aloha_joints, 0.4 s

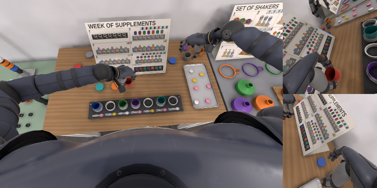R joints 47 68 -62 102 79 -45 -12, 521 -300 151, 0 0 -100, 76 64 0, 59, tips 15 10 125, 24 83 125, 6 84 126, -10 40 66, -21 39 59. L joints 51 40 -88 113 35 -48 31, 424 36 70, 0 0 -100, -61 79 0, 37, tips 15 -19 124, 24 -71 125, 6 -71 125, -10 -40 60, -21 -40 54. Torso joints 809. Base. Head -6 69. Camera 107 -6 674, 36 -4 -93, -10 -100 0
[0.898, 0.690, -1.531, 1.970, 0.611, -0.841, 0.545, 0.39, 0.015, -0.019, 0.124, 0.024, -0.071, 0.125, 0.006, -0.071, 0.125, -0.010, -0.040, 0.060, -0.021, -0.040, 0.054, 0.819, 1.181, -1.076, 1.784, 1.383, -0.783, -0.201, 0.61, 0.015, 0.010, 0.125, 0.024, 0.083, 0.125, 0.006, 0.084, 0.126, -0.010, 0.040, 0.066, -0.021, 0.039, 0.059, 0.809, 0.000, 0.000, 0.000, -0.099, 1.200]

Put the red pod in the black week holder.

[0.862, 0.942, -1.551, 2.246, 0.542, -0.846, 0.594, 0.23, 0.016, -0.034, 0.121, 0.023, -0.064, 0.124, 0.006, -0.065, 0.123, -0.010, -0.041, 0.057, -0.021, -0.041, 0.052, 0.817, 1.180, -1.077, 1.782, 1.383, -0.781, -0.203, 0.62, 0.015, 0.010, 0.125, 0.024, 0.083, 0.125, 0.006, 0.084, 0.126, -0.010, 0.040, 0.065, -0.021, 0.039, 0.059, 0.810, 0.000, 0.000, 0.000, -0.098, 1.199]
